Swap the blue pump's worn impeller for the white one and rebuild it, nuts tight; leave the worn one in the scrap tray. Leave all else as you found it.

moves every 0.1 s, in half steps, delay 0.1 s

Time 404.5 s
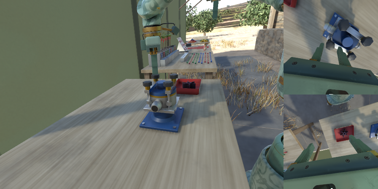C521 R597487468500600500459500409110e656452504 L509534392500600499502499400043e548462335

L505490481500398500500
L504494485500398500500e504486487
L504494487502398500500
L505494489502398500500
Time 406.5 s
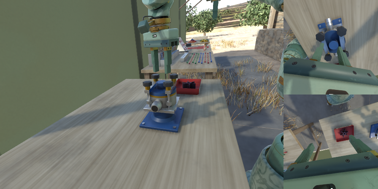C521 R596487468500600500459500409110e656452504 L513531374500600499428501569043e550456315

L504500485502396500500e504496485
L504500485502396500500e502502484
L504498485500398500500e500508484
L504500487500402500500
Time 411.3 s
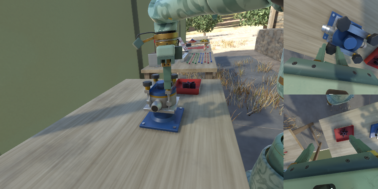C521 R596487467500600500459500409110e656452504 L517541364500600499520501598029e548486300

hold
L502498500500530500500
L502498500500564498500
L502498500500582498500
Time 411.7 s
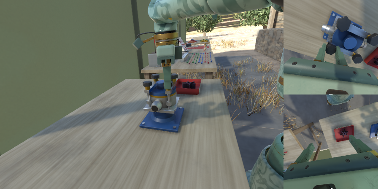C521 R596487468500600500459500409110e656452504 L517541364500600499526501597029e548486300

L500498500500578500500
L500498500502550502500
hold
L502498500500506500500
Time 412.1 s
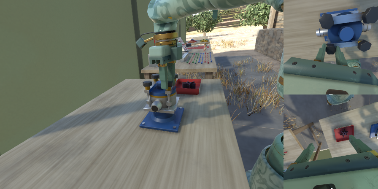C521 R596487468500600500459500409110e656452504 L517541365500600499568500573029e548483300

hold
L502498500500504500513
hold
hold
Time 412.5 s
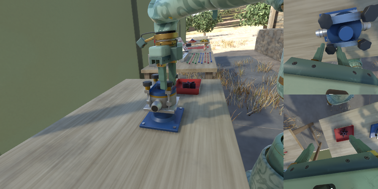C521 R596487468500600500459500409110e656452504 L517541365500600499569500572042e548483300

hold
L500496500
L500476500500504500500
L504450499500514500510
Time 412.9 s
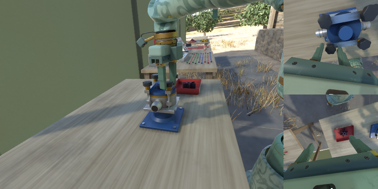C521 R596487468500600500459500409110e656452504 L517540365500600499570500571042e548483300

L518428499500546500500
L536418499500576500508
L563432499500590500500
L587452500500592500507
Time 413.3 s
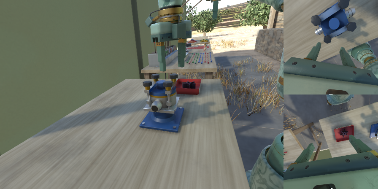C521 R596487468500600500459500409110e656452504 L522525365500600500593500537060e549475299

L601468498500588500500
L599476498500580498503
L577484499498560498500
L551490501498540498500
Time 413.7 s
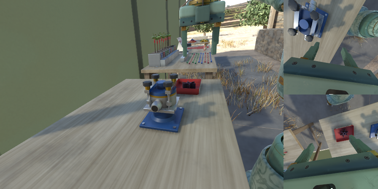C521 R597487467500600500459500409110e656452504 L543518364500600500597500474070e552469294

L526494500500520498500
L510498499
hold
L500500500
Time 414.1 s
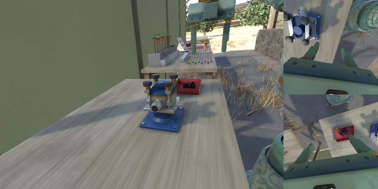C521 R596487468500600500459500409110e656452504 L548517364500600499592500462070e552467293

hold
hold
hold
hold
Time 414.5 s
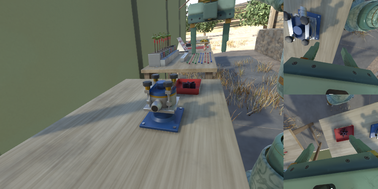C521 R596487468500600500459500409110e656452504 L548517365500600499592499462070e552467293

hold
hold
hold
hold
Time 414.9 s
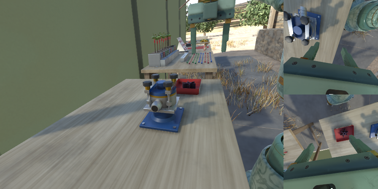C521 R596487468500600500459500409110e656452504 L548517365500600499592499462070e552467293

hold
hold
hold
hold
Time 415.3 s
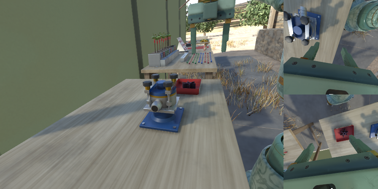C521 R596487468500600500459500409110e656452504 L548517365500600499592499462070e552467293

done
